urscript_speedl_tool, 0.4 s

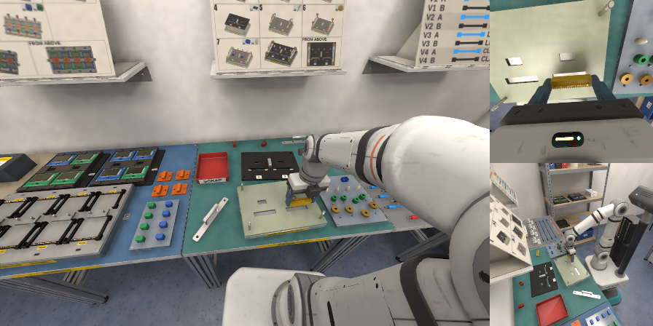R 189 474 320, 0 100 0, 99 0 15, 77. Base. Camera 549, 0 68 73, 100 0 0

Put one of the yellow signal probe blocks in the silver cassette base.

speedl(in_tool([-0.003, -0.003, 0.022, 0.00, 0.00, 0.00]), a=5)
rq_move(100)
set_base([0.000, 0.000, 0.000])
